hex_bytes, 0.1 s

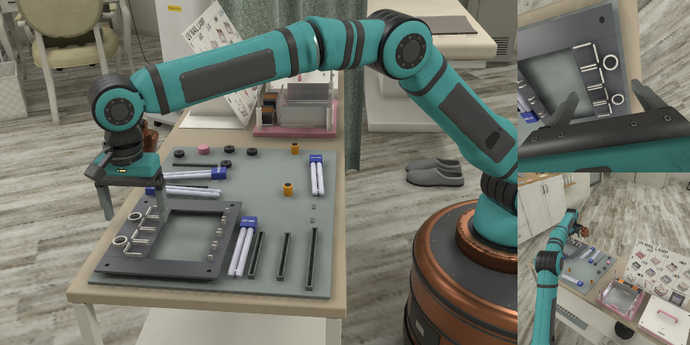R -258 546 845, 0 100 0, -99 0 15, 96. Camera 610, -2 48 87, 100 5 0

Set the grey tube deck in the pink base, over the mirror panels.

80080186580080080020A
